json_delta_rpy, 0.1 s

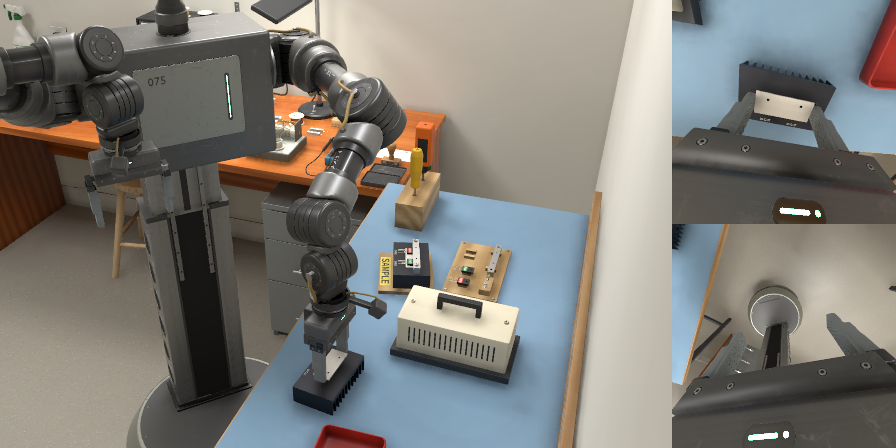R 346 -173 308, 0 0 -100, 0 -100 0, 110. L 602 88 64, 0 0 -100, 62 -79 0, 75. Base. Camera 1478 -300 941, -77 36 -52, 42 91 -1

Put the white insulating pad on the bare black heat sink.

{"left": {"position": {"x": 0.1, "y": -0.1, "z": -1.3}, "rotation": {"roll": 0.2, "pitch": 0.1, "yaw": -0.2}, "grip": 0.63}}
